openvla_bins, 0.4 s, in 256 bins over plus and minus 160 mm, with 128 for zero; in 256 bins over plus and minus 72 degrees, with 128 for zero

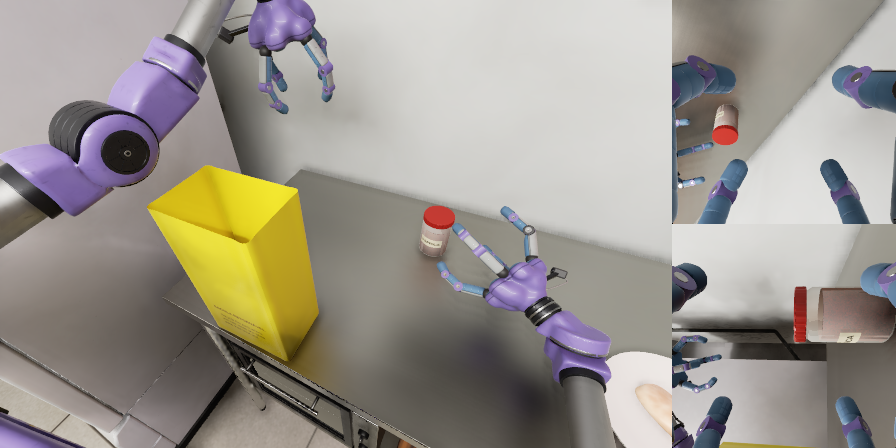R 325 41 726, -40 -66 63, -65 69 31, 169, tips 0 -95 179, 94 0 179, 0 94 179, -94 0 179. L -75 -304 694, 23 59 77, -77 -38 52, 116, tips 0 68 179, 67 0 179, 0 -67 179, -67 0 179. Camera 668, -6 -74 -67

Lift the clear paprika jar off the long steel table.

124 130 129 133 129 127 221 128 128 128 128 128 128 128 128 128 128 128 128 129 128 128 129 133 133 151 128 128 128 128 128 128 128 128 128 128 128 128
